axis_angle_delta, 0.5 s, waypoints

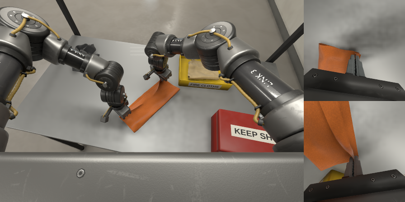R 625 -61 26, 22 -15 -96, 68 74 4, 2. L 394 151 28, 2 3 -100, 68 73 3, 2. Base. Head 0 61. Camera 116 0 674, 48 0 -88, 0 -100 0

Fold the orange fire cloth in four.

right position: -1.4 -3.7 0.0; rotation: 0.01 0.10 -1.00 3.6; gripper: 0.0
left position: -0.1 -2.3 -0.1; rotation: -0.10 -0.03 -0.99 3.6; gripper: 0.0
base: 0.8 0.0 4.1
